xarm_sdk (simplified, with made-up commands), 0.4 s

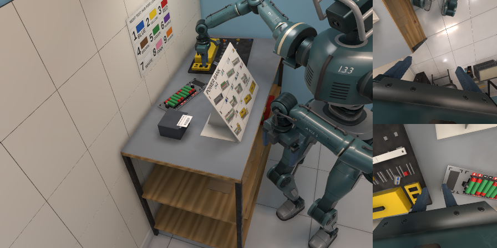R 165 -716 115, 0 -1 -100, 78 63 0, 35. L 411 67 223, 0 0 -100, 0 100 0, 110. Base. Camera 973 539 1044, -33 -66 -68, -83 54 -13
right.set_servo_cartesian([164.6, -716.1, 115.1, -179.8, 0.3, 128.7])
right.set_gripper_position(271)
left.set_servo_cartesian([410.8, 67.1, 223.0, -180.0, 0.0, -180.0])
left.set_gripper_position(850)
base.move(0.0, 0.0, 0.0)

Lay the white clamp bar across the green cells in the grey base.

right.set_servo_cartesian([63.1, -730.2, 103.2, -179.9, 0.3, 83.2])
right.set_gripper_position(206)
